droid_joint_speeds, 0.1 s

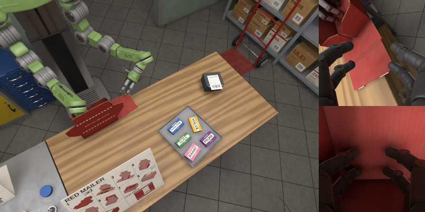R joints -16 38 41 26 49 -132 -29, 639 -37 868, 0 1 -100, -5 100 1, 40, tips 18 -27 147, 18 29 147, -18 26 147, -18 -26 146. L joints 29 2 71 32 114 -149 9, 540 244 909, 16 -76 -63, -70 36 -62, 58, tips 18 37 147, 18 -37 147, -18 -37 146, -18 37 147. Torso joints 618. Base. Camera 1222 31 2009, -37 28 -88, 53 84 4

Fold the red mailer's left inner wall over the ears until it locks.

[0.00, 0.00, 0.00, 0.00, 0.00, 0.00, 0.00, 0.80, 0.000, 0.000, 0.000, 0.000, 0.000, 0.000, 0.000, 0.000, 0.000, 0.000, 0.000, 0.000, 0.15, -0.07, -0.07, 0.13, 0.25, -0.18, -0.63, 0.54, 0.000, 0.000, 0.000, 0.000, 0.000, 0.000, 0.000, 0.000, 0.000, 0.000, 0.000, 0.000, 0.000, 0.000, 0.000, 0.00]
